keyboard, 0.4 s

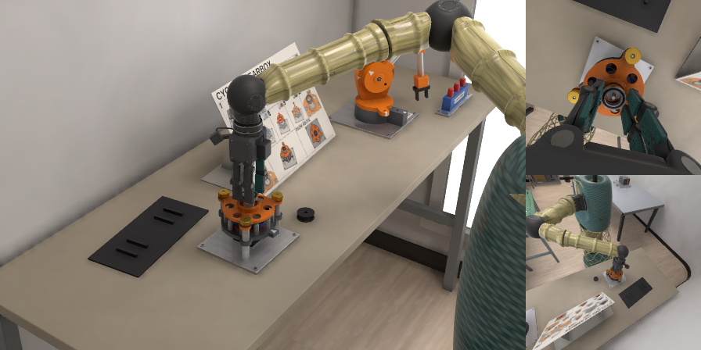R -23 888 1423, 1 100 0, 45 0 90, 39. Base. Camera 1888, 1 51 86, 100 -1 0

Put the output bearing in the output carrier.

> f13 x10
